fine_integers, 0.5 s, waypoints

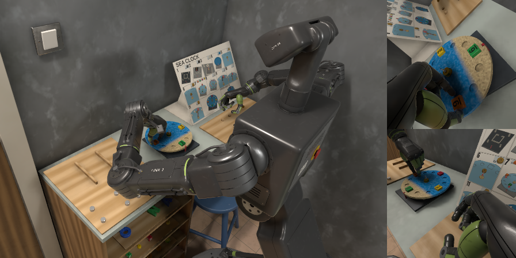R 375 -345 96, -20 61 -76, 91 40 9, 13, tips 17 27 107, 17 67 108, 6 43 74, -10 40 66, -21 39 60. L 505 -25 52, 11 0 -99, 2 100 0, 16, tips 15 -24 124, 15 -65 125, 7 -45 63, -10 -43 56, -22 -41 51. Base. Camera -164 679 864, 45 -65 -61, -77 -63 9
37508,-34502,9566,-13555,-21492,-5957,1295,1695,2711,10654,1732,6676,10801,646,4335,7441,-993,4007,6611,-2147,3865,5995,50463,-2536,5243,294,30321,-43,1579,1465,-2422,12427,1499,-6497,12541,687,-4505,6254,-999,-4256,5612,-2232,-4065,5115,0,0,0

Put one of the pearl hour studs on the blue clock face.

37513,-34514,9562,-13559,-21496,-5951,1364,1702,2691,10655,1811,6654,10789,568,4382,7398,-996,4009,6588,-2122,3860,6001,49289,-713,8321,-2564,30393,-52,1592,1451,-2456,12425,1506,-6815,12543,637,-4454,6972,-994,-4084,6215,-2124,-3951,5634,-7,-5,1
